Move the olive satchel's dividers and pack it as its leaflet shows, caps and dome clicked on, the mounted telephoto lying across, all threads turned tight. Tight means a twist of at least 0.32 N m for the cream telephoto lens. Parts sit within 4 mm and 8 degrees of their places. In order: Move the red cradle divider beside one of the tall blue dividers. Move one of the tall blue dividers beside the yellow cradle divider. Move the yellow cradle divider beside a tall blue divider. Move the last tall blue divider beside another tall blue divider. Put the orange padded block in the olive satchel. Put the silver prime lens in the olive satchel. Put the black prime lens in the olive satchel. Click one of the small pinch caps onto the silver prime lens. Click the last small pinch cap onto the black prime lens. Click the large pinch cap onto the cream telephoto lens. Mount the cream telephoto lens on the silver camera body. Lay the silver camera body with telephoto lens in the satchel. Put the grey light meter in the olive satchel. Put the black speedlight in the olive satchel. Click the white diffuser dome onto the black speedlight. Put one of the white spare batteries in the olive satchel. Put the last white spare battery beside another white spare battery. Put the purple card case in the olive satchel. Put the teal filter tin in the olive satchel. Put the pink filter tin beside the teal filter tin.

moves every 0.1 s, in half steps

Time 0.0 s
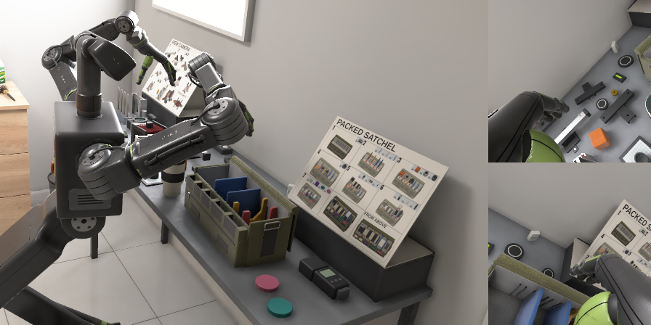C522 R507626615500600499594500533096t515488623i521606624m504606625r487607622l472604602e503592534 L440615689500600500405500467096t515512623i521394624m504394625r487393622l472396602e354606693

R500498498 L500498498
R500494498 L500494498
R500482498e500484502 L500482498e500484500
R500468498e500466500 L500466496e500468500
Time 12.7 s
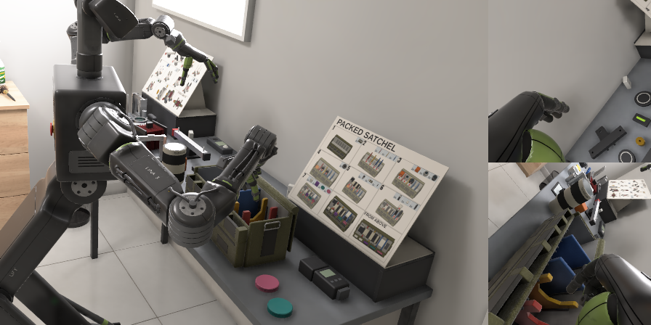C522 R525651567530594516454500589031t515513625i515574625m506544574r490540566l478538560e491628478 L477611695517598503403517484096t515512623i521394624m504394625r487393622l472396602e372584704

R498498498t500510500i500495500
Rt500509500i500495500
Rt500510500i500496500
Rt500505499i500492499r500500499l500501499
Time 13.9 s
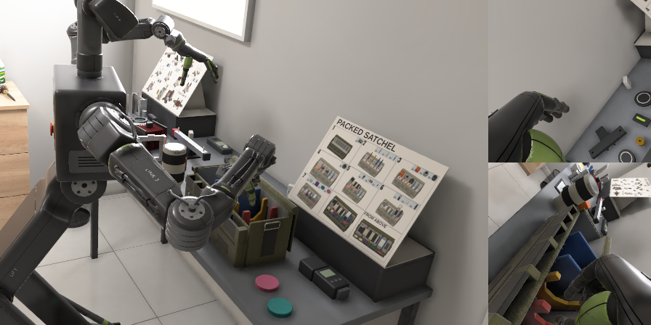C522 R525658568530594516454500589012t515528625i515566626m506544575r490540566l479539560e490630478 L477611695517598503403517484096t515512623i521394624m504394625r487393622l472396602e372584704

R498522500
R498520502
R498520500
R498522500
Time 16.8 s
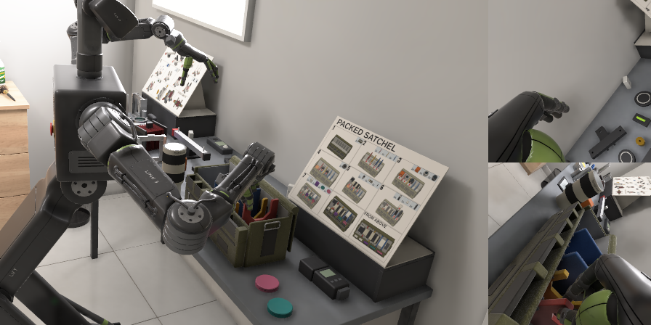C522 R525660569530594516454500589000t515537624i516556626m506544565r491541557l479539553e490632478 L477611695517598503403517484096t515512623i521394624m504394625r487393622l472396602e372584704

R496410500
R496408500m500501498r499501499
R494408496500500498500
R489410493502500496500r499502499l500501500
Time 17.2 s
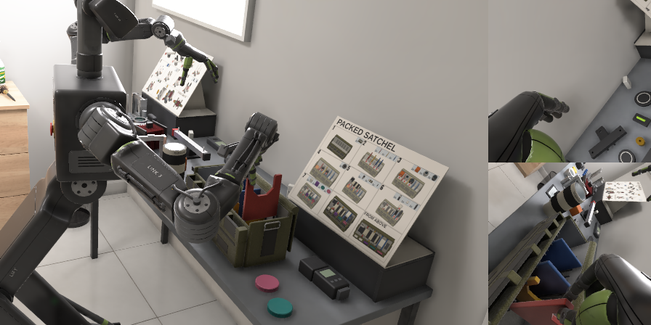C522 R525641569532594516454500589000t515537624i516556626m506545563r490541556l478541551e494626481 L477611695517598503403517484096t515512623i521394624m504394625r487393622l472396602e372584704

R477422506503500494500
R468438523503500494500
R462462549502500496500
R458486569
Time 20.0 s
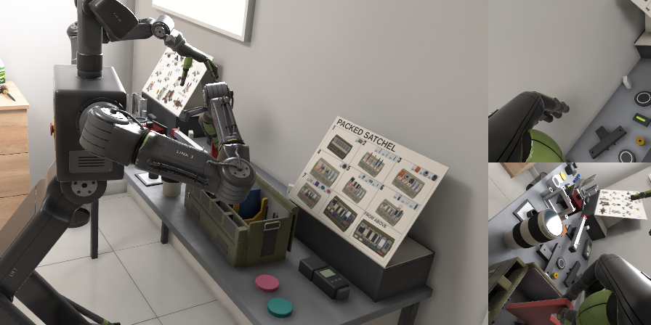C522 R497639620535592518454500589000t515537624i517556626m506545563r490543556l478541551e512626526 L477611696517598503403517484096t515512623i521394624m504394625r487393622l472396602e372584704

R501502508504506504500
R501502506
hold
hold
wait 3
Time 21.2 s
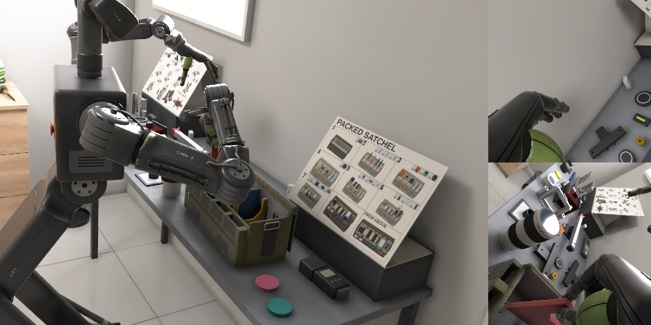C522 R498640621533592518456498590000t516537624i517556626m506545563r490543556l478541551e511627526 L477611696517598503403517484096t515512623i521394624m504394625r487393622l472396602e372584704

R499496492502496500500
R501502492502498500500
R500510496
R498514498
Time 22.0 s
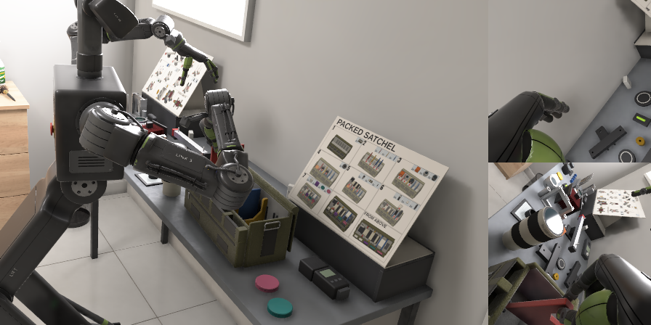C522 R498643621533592520455497589000t516537624i517556626m506545563r490543556l478541551e511629525 L477611696517598503403517484096t515512623i521394624m504394625r487393622l472396602e372584704

R498522496
R500550496502500500500
R500570496
R500576496502500500500
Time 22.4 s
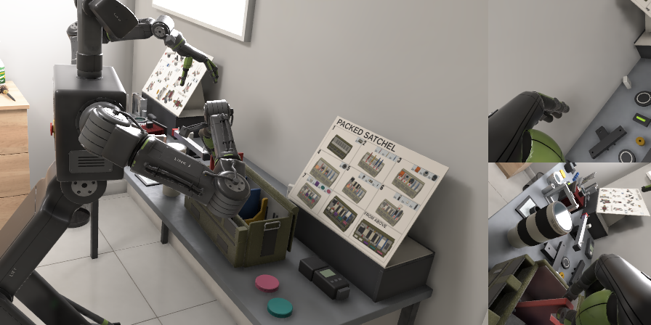C522 R498652621533592521455496589000t516537624i517556626m506545563r490543556l478541551e508635522 L477611696517598503403517484096t515512623i521394624m504394625r487393622l472396602e372584704

R500574496
R500566496502500500500
R500548496
R498532496
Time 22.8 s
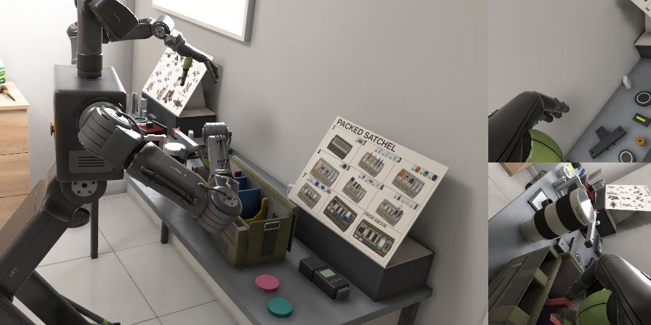C522 R498666620532592521455495589000t516537624i517556626m506545563r490543556l478541551e504643518 L477611695517598503403517484096t515512623i521394624m504394625r487393622l472396602e372584704

R498514498
hold
hold
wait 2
Rt504523491i504476489
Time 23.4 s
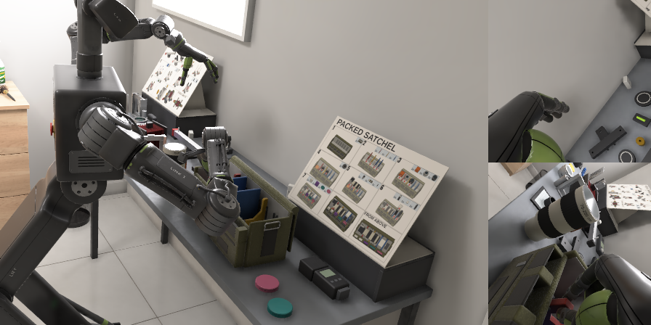C522 R498669620532592521455495589000t516537624i517556626m506545563r490543556l478541551e504644518 L477611696517598503403517484096t515512623i521394624m504394625r487393622l472396602e372584704

Rt501508497i501491497
Rt500499500i500501500
Rt500497500i500503500
Rt501496500i500505500
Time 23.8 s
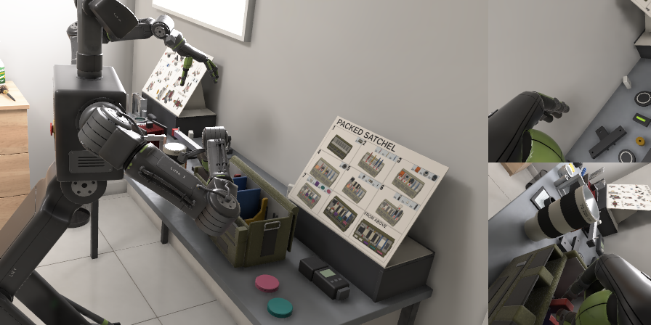C522 R498668620532592521455495589001t515535624i516558626m506545563r490543556l478541551e504644518 L477611695517598503403517484096t515512623i521394624m504394625r487393622l472396602e372584704

Rt500490500i499511499m500498503r500498504l500499502
Rt500492500i499509499m500499504r500499504l501498505
Rt499495500i499505500m500499508r500498507l500499504
Rt499500500
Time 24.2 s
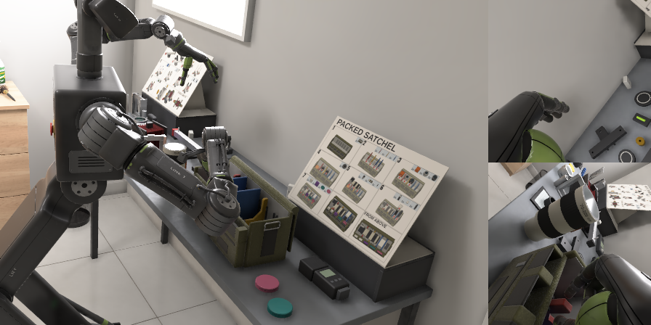C522 R498668620532592521455495589014t515527624i516567625m506543567r490541561l478540555e504644518 L477611695517598503403517484096t515512623i521394624m504394625r487393622l472396602e372584704

Rm500500503r500499505l500500502
R500494496m500500502r500500502
R500474496m500500502r500500502
R502450496l501500502
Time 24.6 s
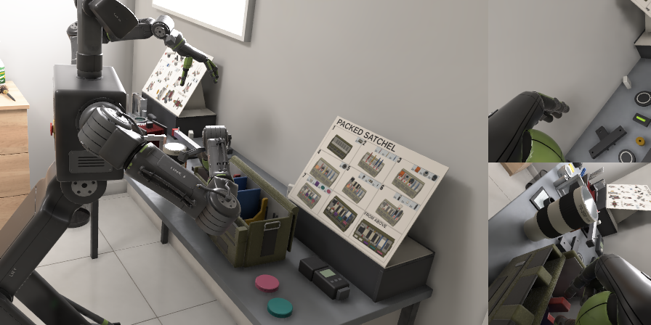C522 R498666620532592521455495589012t515527625i515567626m506543572r490540565l478540557e504643518 L477611695517598503403517484096t515512623i521394624m504394625r487393622l472396602e372584704

R517436489498498502500m500500502
R536436481494498501500m500500502
R554452475492498501500
R559472473492498501500l500499501
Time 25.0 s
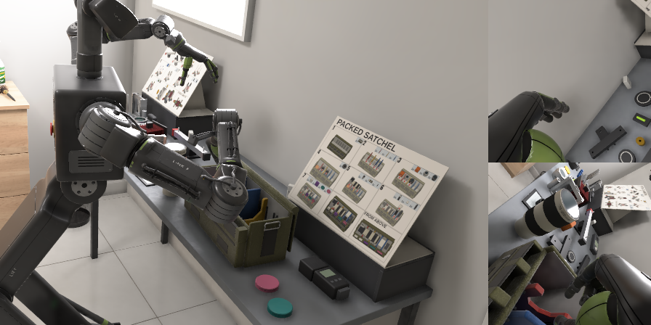C522 R506654617531593519454498589012t515527625i515567626m506543574r490540566l479540559e508634518 L476611696517598503403517484096t515512623i521394624m504394625r487393622l472396602e372584704

R538488481494500501500
hold
R498498498
hold
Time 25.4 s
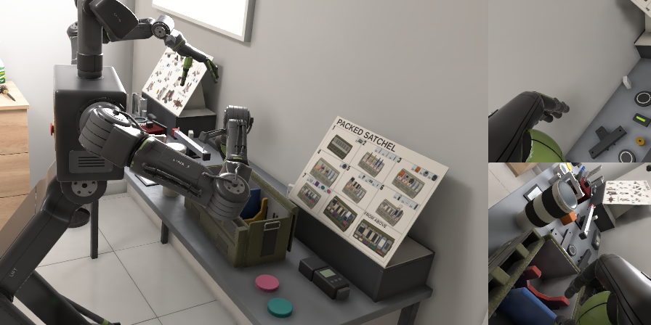C522 R511653615531594516454500589012t515527625i515567626m506543574r490540566l478539559e509632517 L477611695517598503403517484096t515512623i521394624m504394625r487393622l472396602e372584704

R498502498
R500526498
R500552498
R500554496
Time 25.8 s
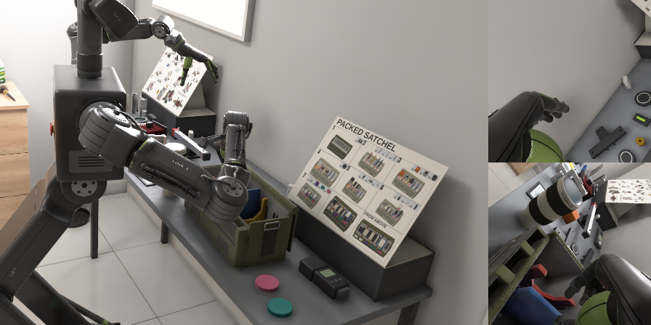C522 R511659615531594516454500589012t515527625i515567626m506543574r490540566l478539559e508635516 L477611695517598503403517484096t515512623i521394624m504394625r487393622l472396602e372584704

R500542496
R498532498
R498524498
R498514498
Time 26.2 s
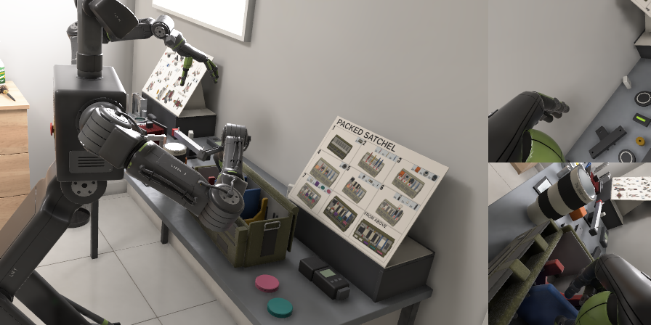C522 R511667615531594516454500589012t515527625i515567626m506543574r490540566l478539559e506639515 L477611695517598503403517484096t515512623i521394624m504394625r487393622l472396602e372584704

hold
hold
hold
Rt500505500i500493500
hold
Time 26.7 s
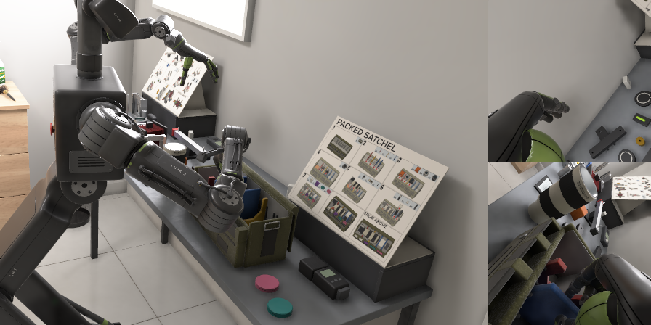C522 R511668615531594516454500589008t515530625i515564626m506543574r490540566l478539559e505640515 L477611695517598503403517484096t515512623i521394624m504394625r487393622l472396602e372584704

Rt500505500i500492500
Rt500505500i501492500
Rt500505500i501493500
Rt500505500i501492499
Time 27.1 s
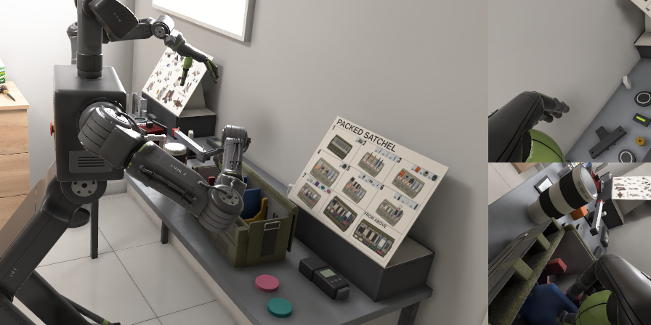C522 R511668615531594516454500589001t515534625i516557627m506543574r490540566l478539559e505639515 L477611695517598503403517484096t515512623i521394624m504394625r487393622l472396602e372584704

Rt500505498i501492497
Rt502515494i503483493m500500498r500500498l501501498
Rt503524490i505476489m500500497r500500497
Rt503526489i505474487m500500497l501501497
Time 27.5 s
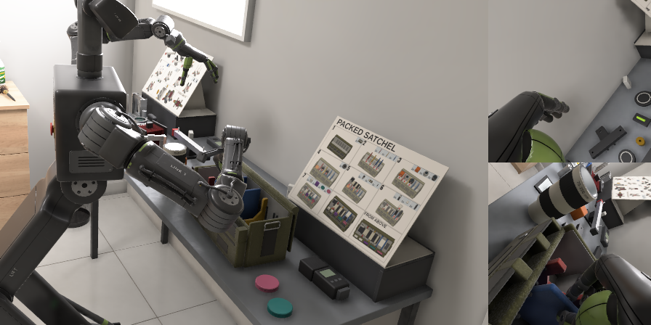C522 R511668615531594516454500589000t515535624i516554626m506543572r490540564l479540558e505640515 L477611696517598503403517484096t515512623i521394624m504394625r487393622l472396602e372584704

Rm500500497r500500497
Rm500500497r500500497l501500498
Rm500500497l500500498
Rm500500497r500500497l500500498
hold
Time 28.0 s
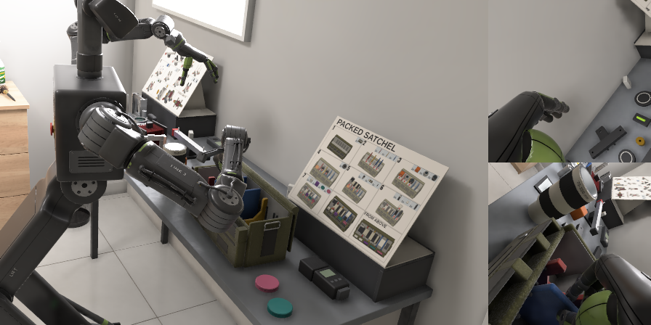C522 R511668615531594516454500589000t515536624i517554626m507543567r490540560l479540554e505640515 L477611695517598503403517484096t515512623i521394624m504394625r487393622l472396602e372584704

R498484496m500500497r500501497l500501498
R498460496
R500436498m500500497r500501498l500501498
R500418498
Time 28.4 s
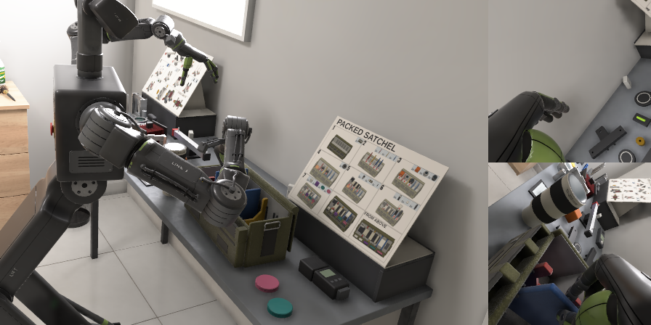C522 R511658615531594516454500589000t515536624i517554626m507543564r490541557l478541552e507636516 L477611696517598503403517484096t515512623i521394624m504394625r487393622l472396602e372584704

R498408498
R498408498m500501499r500501499l500501499
R496408496
R493408493
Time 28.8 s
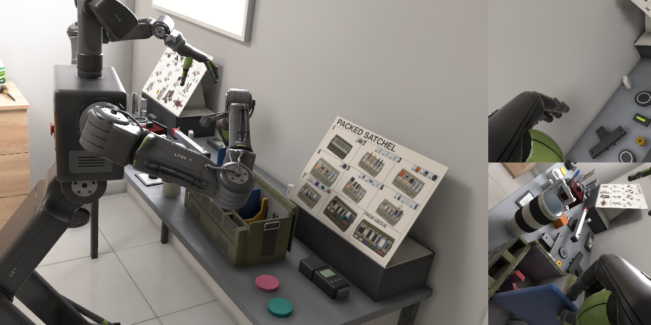C522 R510638615531594516454500589000t515536624i517554626m507544563r490542556l478542551e511626519 L477611696517598503403517484096t515512623i521394624m504394625r487393622l472396602e372584704

R492418481m500501499r500502499e512448503
R499432466
R513452445
R528478428
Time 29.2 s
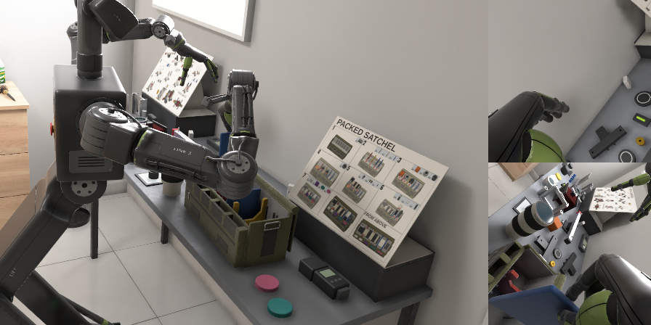C522 R512626606531594516454500589000t514536624i517554626m507545562r490543556l478542551e512618516 L476611696517598503403517484096t515512623i521394624m504394625r487393622l472396602e372584704

R537494419
R541500419
R541498419
R541498419
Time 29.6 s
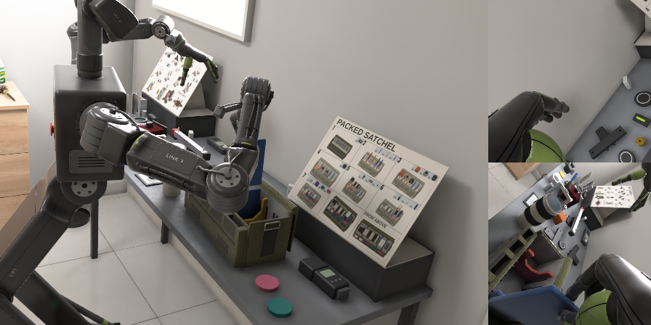C522 R521626589531594516454500589000t514536624i517554626m507545562r490543556l478542551e508619501 L477611695517598503403517484096t515512623i521394624m504394625r487393622l472396602e372585704

R539498419
R539500419t505525490
R536512431
R530538452
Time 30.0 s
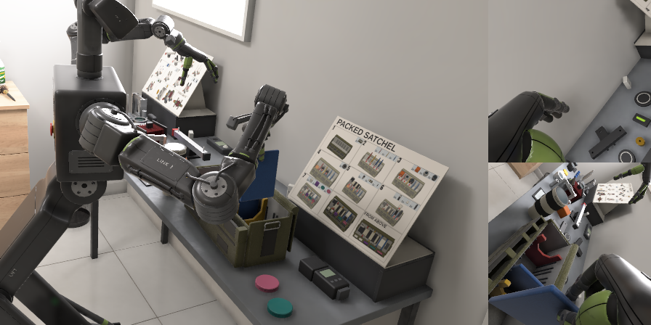C522 R529628574531594516454500589000t515536624i517554626m507545562r490543556l478542551e502620490 L477611695517598503403517484096t515512623i521394624m504394625r487393622l472396602e372585704

R522550478
R513548493
R506534501
hold
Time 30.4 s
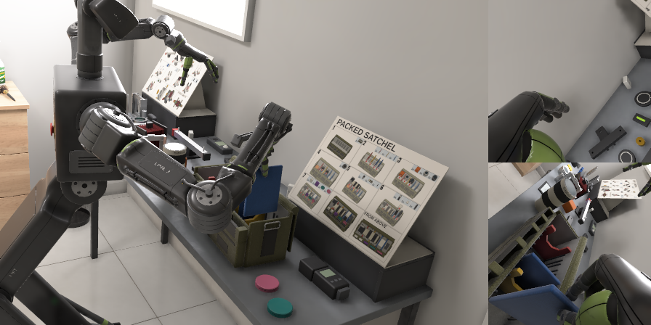C522 R532638572531594516454500589000t515536624i517554626m507545562r490543556l478542551e499624487 L477611695517598503403517484096t515512623i521394624m504394625r487393622l472396602e372584704

hold
hold
R498498498
R498500500
R500502504502504500500
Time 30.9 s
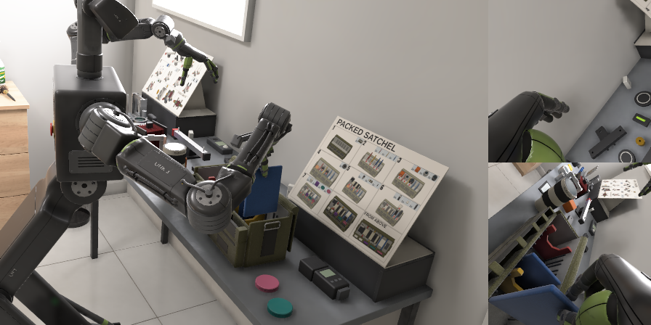C522 R532638572531594516454500589000t515536624i517554626m507545562r490543556l478542551e499625487 L477611695517598503403517484096t515512623i521394624m504394625r487393622l472396602e372585704

R499502506504506500500
R499502506504508500500e497496494
R500500504504506500500
hold
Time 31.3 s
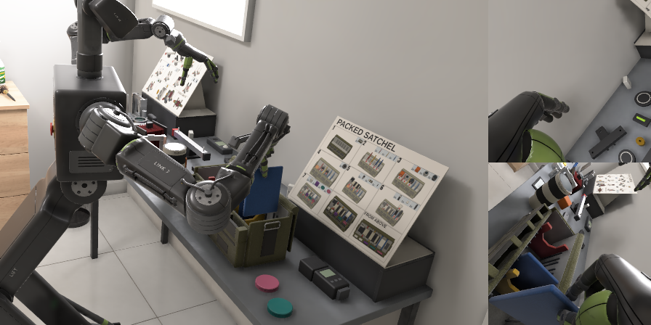C522 R533638574531594517458498591000t515536624i517554626m507545562r490543556l478542551e499624486 L477611695517598503403517484096t515512623i521394624m504394625r487393622l472396602e372584704

R498498500
Rt506526489i505475488
hold
hold
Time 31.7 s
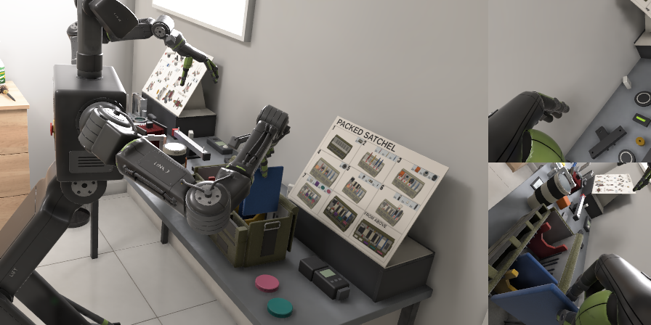C522 R533638574531593517459497591000t515536624i516554626m507545562r490543556l478542551e499624486 L477611695517598503403517484096t515512623i521394624m504394625r487393622l472396602e372584704

R500498496502498500500
R501500494502496502500
R501506494
R498512496
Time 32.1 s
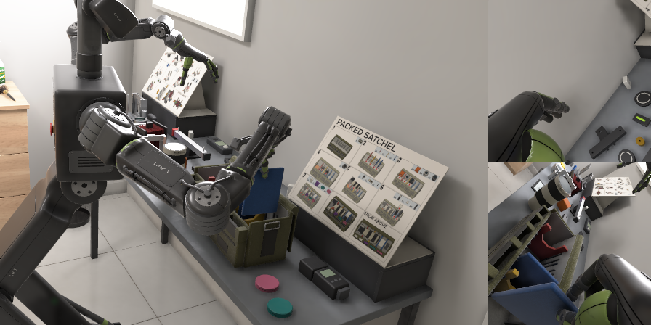C522 R533639574530594518457496590000t516536624i516554626m507545562r490543556l478542551e499625486 L477611695517598503403517484096t515512623i521394624m504394625r487393622l472396602e372584704

R498514498
R498514498
hold
hold
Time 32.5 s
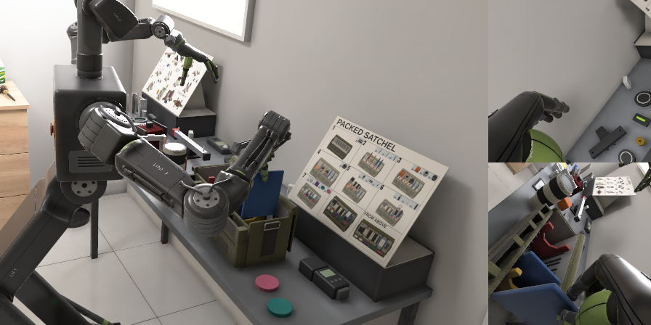C522 R533641574530593519457496590000t515536624i516554626m507545562r490543556l478542551e498626485 L477611695517598503403517484096t515512623i521394624m504394625r487393622l472396602e372584704

hold
R498498498
R496490498
R496482498
R498478498
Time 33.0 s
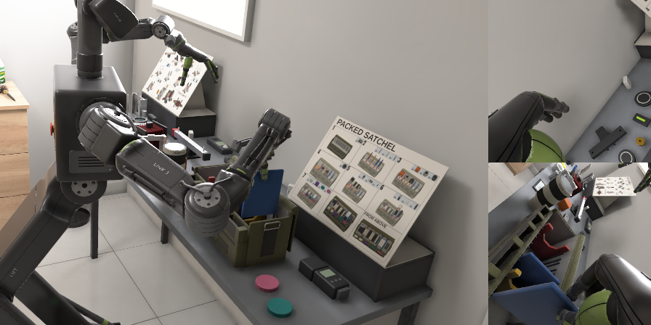C522 R533639574530594518457496590000t516536624i516554626m507545562r490543556l478542551e498625486 L477611695517598503403517484096t515512623i521394624m504394625r487393622l472396602e372584704

R498486498
R498494498
hold
hold
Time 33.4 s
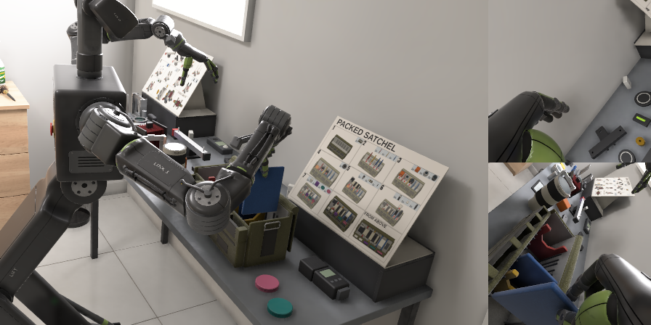C522 R533638574530594518457496590000t516536624i516554626m507545562r490543556l478542551e499625486 L477611695517598503403517484096t515512623i521394624m504394625r487393622l472396602e372584704

R500498496500496500500t504525489i505475488
R500498496500494498500
R500500496500492498500
R500502496500492498500
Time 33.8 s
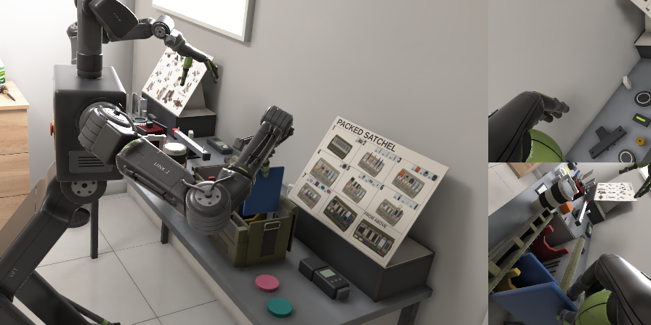C522 R533638573530593520453497588000t516536624i516554626m507545562r490543556l478542551e499625486 L477611695517598503403517484096t515512623i521394624m504394625r487393622l472396602e372584704

R500500496
hold
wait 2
R496500500
R496506500
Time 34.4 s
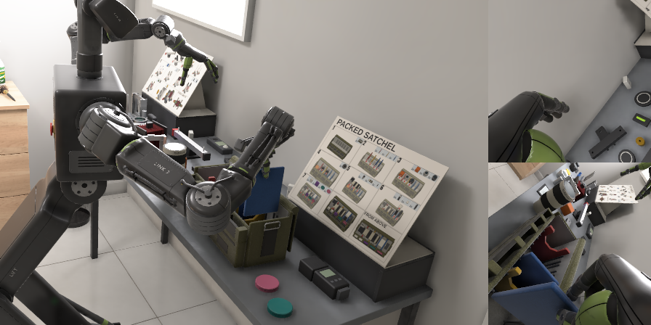C522 R533638573530593520452497588000t516536624i516554626m507545562r490543556l478542551e499625486 L477611695517598503403517484096t515512623i521394624m504394625r487393622l472396602e372584704

R498512498
R498514498
R498512498
R498506498
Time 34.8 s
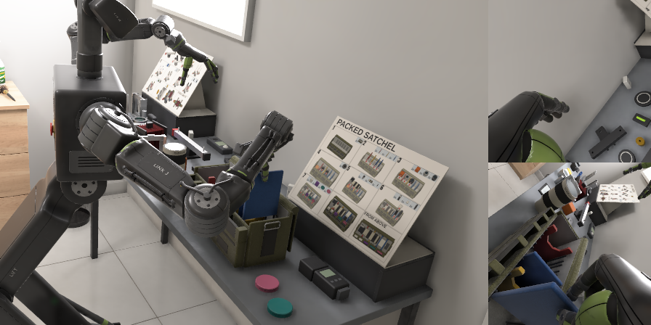C522 R533641573530593520452497588000t516536624i516554626m507545562r490543556l478542551e498626486 L477611695517598503403517484096t515512623i521394624m504394625r487393622l472396602e372584704

hold
hold
R498522498
R498550498
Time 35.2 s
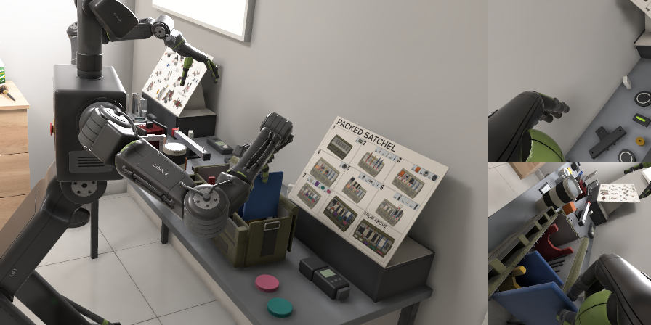C522 R533644573530593520452497588000t516536624i516554626m507545562r490543556l478542551e498627485 L477611695517598503403517484096t515512623i521394624m504394625r487393622l472396602e372584704

R498570498
R500576498502500500500
R500574498
R498566498
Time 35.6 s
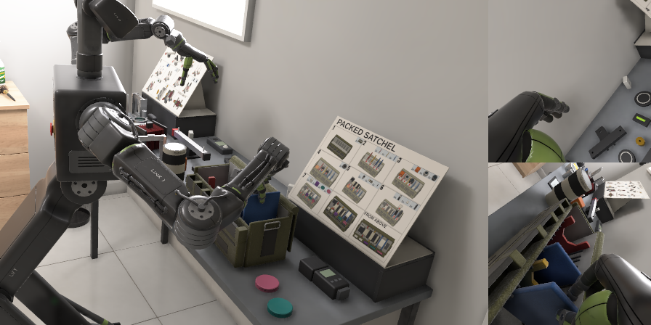C522 R533660573530593521452496587000t516536624i516554626m507545562r490543556l478542551e494633484 L477611695517598503403517484096t515512623i521394624m504394625r487393622l472396602e372584704

R498548498t503525490
R498532500
R498514500
hold
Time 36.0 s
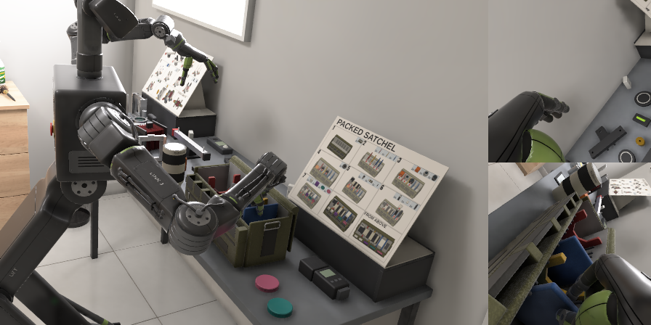C522 R533668573530593521452496588000t515536624i516554626m507545562r490543556l478542551e492636483 L477611695517598503403517484096t515512623i521394624m504394625r487393622l472396602e372584704

hold
R498498498t501513496i502487495
Rt500501500i500499500
Rt500498500i500502500
Rt500496500i499504500
Rt500490500i499512499m500500502r500499502l500499501
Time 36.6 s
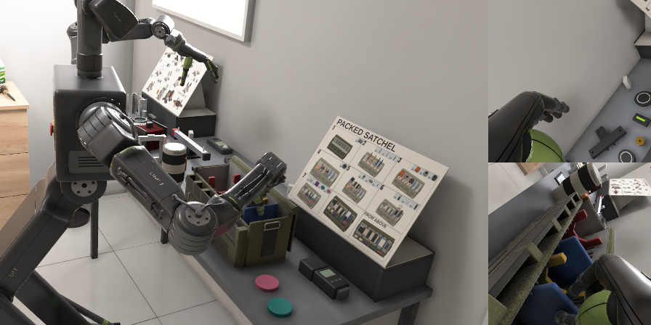C522 R533668573530593520452496588004t515532624i516558626m507545562r490543556l478542551e492636483 L477611695517598503403517484096t515512623i521394624m504394625r487393622l472396602e372584704

Ri499513499m500497504r500496504l501498505
Rt500496500i499508499m500499505r500499505l500499503
Rt500501500i500501500m500498505r500499503l501498505
R498488498m500500507r499501504l501499504
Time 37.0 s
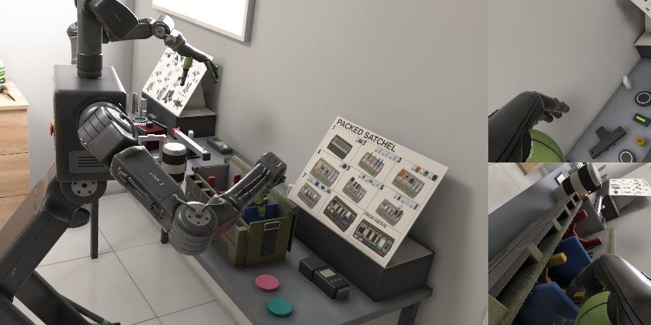C522 R533668573530593520452496588013t515527624i515568625m507543568r490541561l478540556e492636483 L477611695517598503403517484096t515512623i521394624m504394625r487393622l472396602e372584704

R498470498
R494452501m500501504r500501503l500500502
R488442505500500498500r500500502l500500502
R469450511503500492500m499501502e503478490
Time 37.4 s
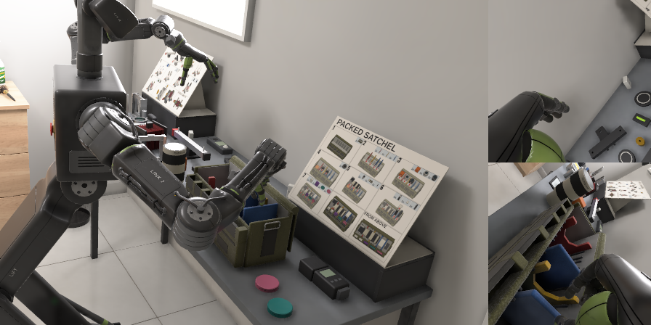C522 R531658574531593521452497587012t515527624i515566625m507543573r490542564l479539559e494633484 L477611695517598503403517484096t515512623i521394624m504394625r487393622l472396602e372584704

R444474523503502484500r500499501
R433494528504504480500r500499501
R438500527506504482500
R454502520505502488500r500499501
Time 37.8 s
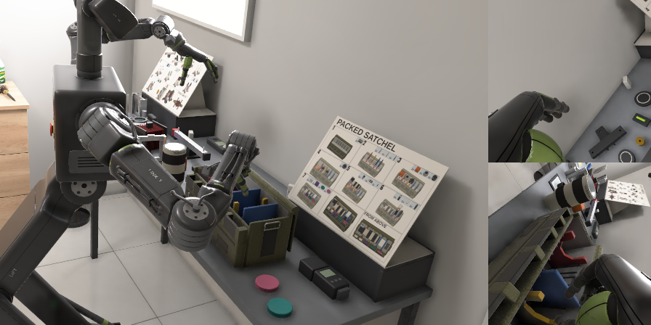C522 R520656579542588522453500589013t515527624i515566626m506544574r490541565l479539560e492632480 L476611695517598503403517484096t515512623i521394624m504394625r487393622l472396602e372584704

R479500508503500494500
hold
hold
hold
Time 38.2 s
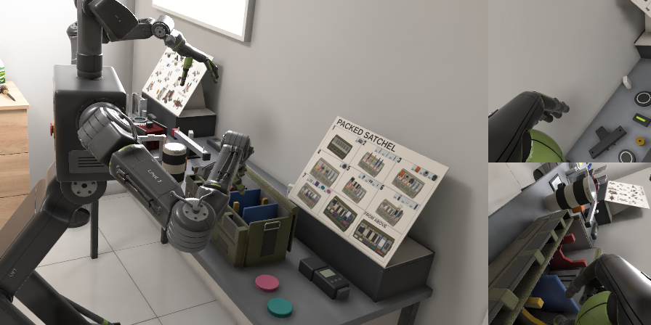C522 R518656581544587523454500589013t515527624i515566626m506544574r490540566l479539560e491632480 L477611695517598503403517484096t515512623i521394624m504394625r487393622l472396602e372584704

R498524500
R498548500
R498550500
R498538498502500500500
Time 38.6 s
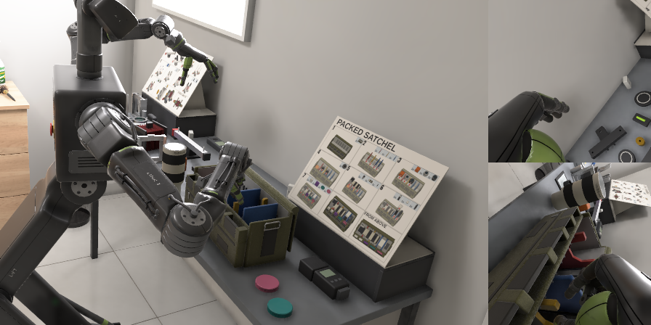C522 R518665581544587523453500589013t515527624i515566626m506544574r490540566l479539560e489635480 L477611695517598503403517484096t515512623i521394624m504394625r487393622l472396602e372584704

R498530498
R498522498
R498510500
hold
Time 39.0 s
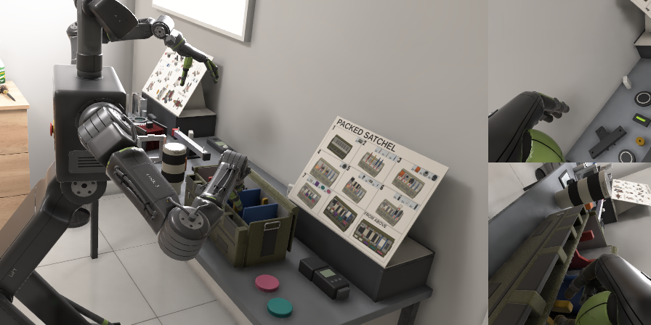C522 R518669581544587524453499589013t515527624i515566626m506544574r490540566l479539560e488637479 L477611695517598503403517484096t515512623i521394624m504394625r487393622l472396602e372584704

R498500498
hold
Rt500505500i500495500
hold
Rt500505500i500494500
